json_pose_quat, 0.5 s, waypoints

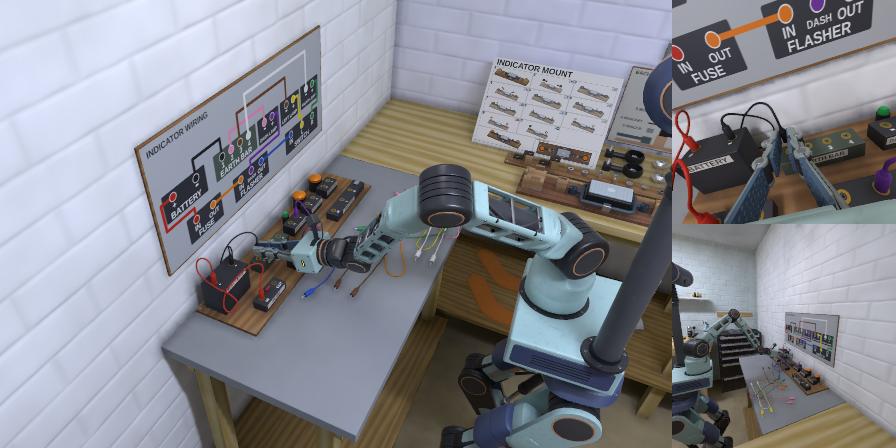R 726 90 83, 95 -4 -30, -5 -100 -3, 11. Base. Camera 147 967 1009, 31 -71 -63, -92 -40 0
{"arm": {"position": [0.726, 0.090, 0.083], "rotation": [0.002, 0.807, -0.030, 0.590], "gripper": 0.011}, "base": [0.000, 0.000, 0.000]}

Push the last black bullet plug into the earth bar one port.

{"arm": {"position": [0.726, 0.089, 0.086], "rotation": [-0.003, 0.852, -0.035, 0.523], "gripper": 0.000}}
